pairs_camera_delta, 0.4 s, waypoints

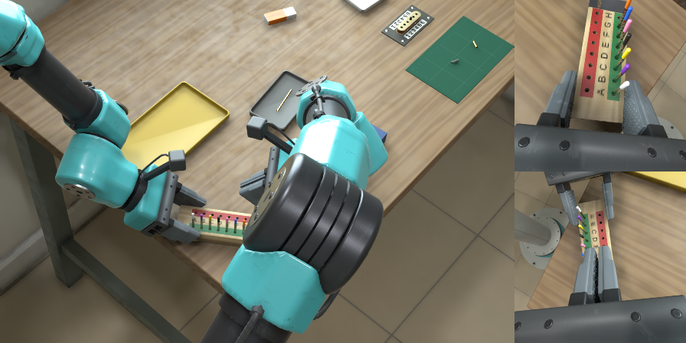R -6 31 1317, -73 32 60, 12 -81 58, 3. L -106 77 1379, 79 43 44, -13 81 -57, 50. Camera 2002, 5 -57 -82

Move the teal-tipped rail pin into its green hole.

R: position x=-2 y=+17 z=-12 rotation rx=+0.0 ry=+0.1 rz=+0.0 grip=-3 | L: rotation rx=+0.1 ry=+0.1 rz=+0.0 grip=-10
